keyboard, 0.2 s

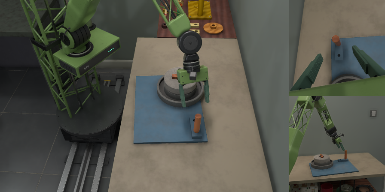R 163 839 776, 11 87 -49, -98 1 -19, 86. Base. Camera 995, -4 71 70, 100 5 0

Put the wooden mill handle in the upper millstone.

> d6 f10 s41 k1 q2
